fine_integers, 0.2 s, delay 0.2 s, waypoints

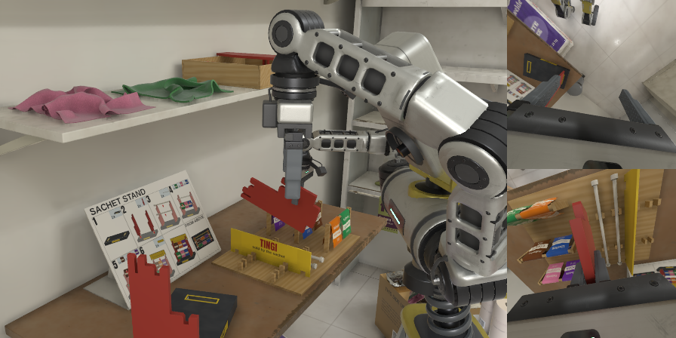R 279 -551 202, 6 -10 -99, 52 85 -6, 12. L 339 219 542, 0 0 -100, 0 100 0, 110. Base. Camera 374 902 774, 3 -95 -31, -100 -4 1
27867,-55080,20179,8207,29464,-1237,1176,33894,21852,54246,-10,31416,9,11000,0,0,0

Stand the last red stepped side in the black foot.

37739,-48515,24030,6180,25229,-3447,0,33883,21911,54232,-4,31418,2,11000,-53,5,-1
